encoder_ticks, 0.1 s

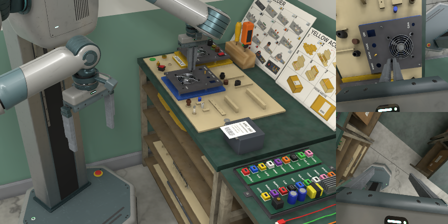R joints 67 49 -68 129 -100 102 -104, 467 -232 300, 0 0 -100, 0 -100 0, 128. L joints 68 16 125 117 -58 -77 8, 198 600 82, 0 0 -100, -47 -88 0, 8. Torso joints 838. Base. Camera 1230 -819 1027, -52 64 -57, 77 64 1
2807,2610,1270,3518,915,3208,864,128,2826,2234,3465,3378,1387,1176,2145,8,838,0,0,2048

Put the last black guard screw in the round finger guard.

2807,2610,1270,3518,915,3208,864,128,2825,2232,3468,3375,1390,1178,2147,5,838,0,0,2048
